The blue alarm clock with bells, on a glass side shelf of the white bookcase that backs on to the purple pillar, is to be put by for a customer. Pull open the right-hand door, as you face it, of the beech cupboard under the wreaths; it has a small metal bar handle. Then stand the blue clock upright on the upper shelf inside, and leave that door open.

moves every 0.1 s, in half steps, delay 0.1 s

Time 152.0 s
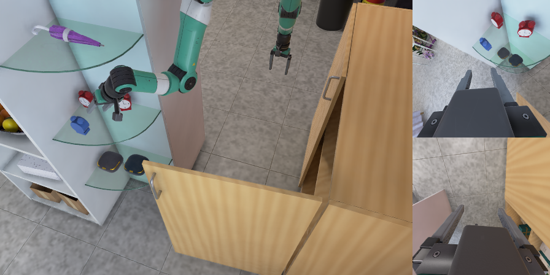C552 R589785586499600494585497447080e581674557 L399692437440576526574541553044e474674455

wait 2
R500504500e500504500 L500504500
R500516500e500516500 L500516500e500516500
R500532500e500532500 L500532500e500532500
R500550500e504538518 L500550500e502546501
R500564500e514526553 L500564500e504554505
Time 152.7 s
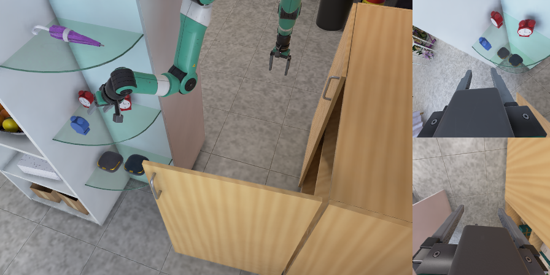C552 R589788586499600494585497447080e581676557 L399694437440576526574541553044e474677455

R501566503e513532548 L500564500e503556504
R501560503e506544526 L502562501e502558501
R500558500e502554505 L500558500e502556501
R500560500e499556502 L500556500e502556501
R500556500e499558497 L500554500e500556500
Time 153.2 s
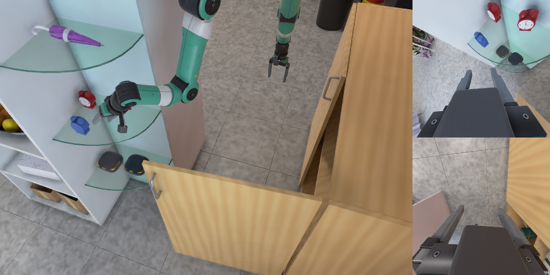C552 R589801586499600494585497447080e583685563 L399707437440576526574541553044e474689456

R500548500e491574459 L500546500e497552496
R500530500e487568445 L500530500e496540495
hold
hold
hold
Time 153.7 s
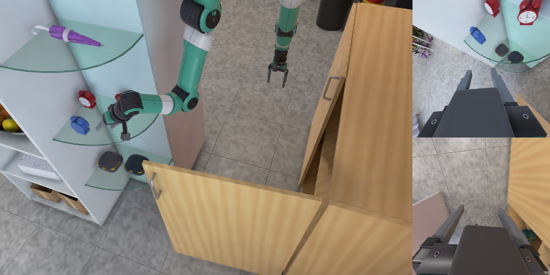C552 R589809586499600494585497447080e581698556 L399716437440576526574541553044e474699455

hold
hold
hold
L492506507503496499528
L482512513507492499500
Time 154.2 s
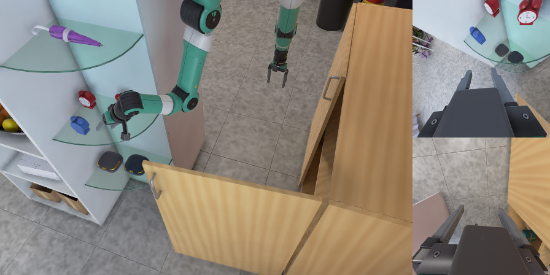C552 R589809587499600494585497447080e581698556 L399716437440576526574540554044e474699455

L465522527514486499500
L449532539522480498500
L437542550527476496500
L428546557530472496500
L426548560531468494500
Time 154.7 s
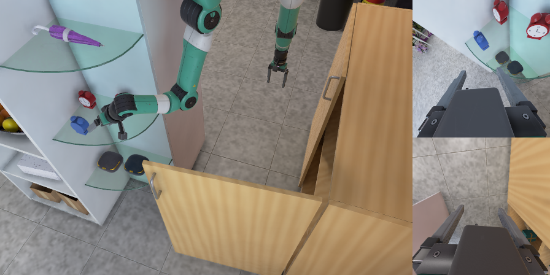C552 R589809587499600494585497447080e581698556 L388723445438573529566529569072e472699459

L425550562531468494500
L424550564530466496500
L427548563530466496500
L432544559527468496500
L439540553524472497500
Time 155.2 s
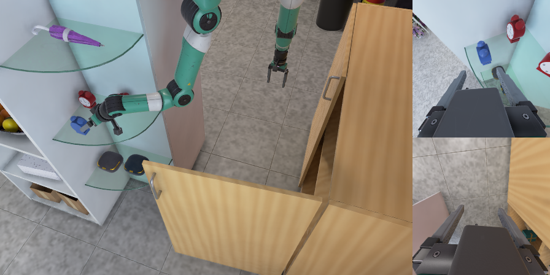C552 R589809587499600494585497447080e581698556 L372733458434569529548510587072e468698463

L452530542519478499500
L468522530514484499500
L482512517509490500500
hold
hold
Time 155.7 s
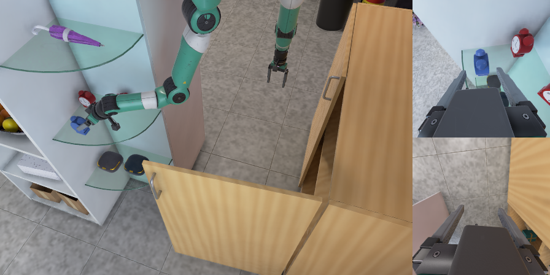C552 R589809587499600494585497447080e581698556 L365738465431567528538500592072e466698464

hold
hold
hold
hold
L499500497
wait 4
L488510505
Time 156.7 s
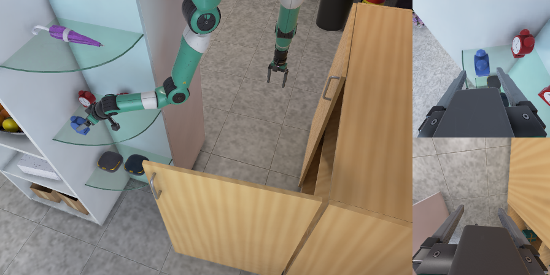C552 R589809587499600494585497447080e581698556 L365738464431567528538500592072e466698464

L475522512501500498500
L460538519
L451548523
L452548522
L461540517
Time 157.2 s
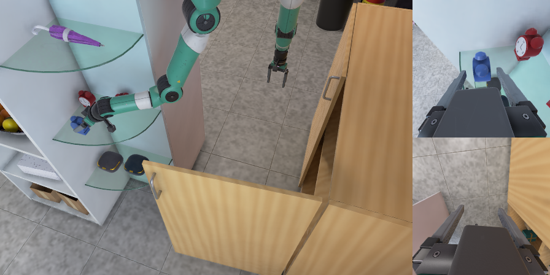C552 R589809587499600494585497447080e581698556 L358744467432567529538499592072e460695464

L468532512
L474526511
L483518507
hold
hold
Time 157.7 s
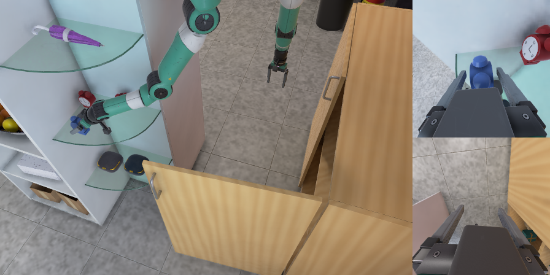C552 R589809587499600494585497447080e581698556 L352750470431567529538499592072e451690464

L500500500498500499460
L500500500500500500460
L500500500500500500460
L500500500500500500460
L500500500500500500460
